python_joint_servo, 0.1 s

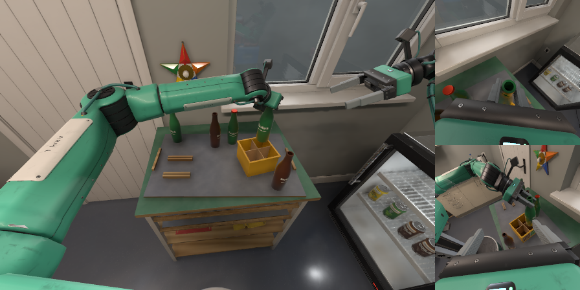R joints 61 45 -21 83 -65 99 -41, 627 -304 398, 3 87 -49, 99 -9 -11, 110. L joints 92 10 -88 81 -124 52 48, 745 -141 297, 65 -46 -61, -58 -82 1, 27. Torso joints 630. Camera 140 6 627, 73 7 -68, 10 -100 0
right.servo_j([1.071, 0.789, -0.359, 1.452, -1.135, 1.728, -0.716])
right.gripper.move(0.110)
left.servo_j([1.611, 0.177, -1.533, 1.420, -2.170, 0.908, 0.838])
left.gripper.move(0.027)
torso.move(0.630)

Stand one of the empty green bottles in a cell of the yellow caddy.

left.servo_j([1.603, 0.180, -1.535, 1.424, -2.181, 0.905, 0.844])
left.gripper.move(0.000)
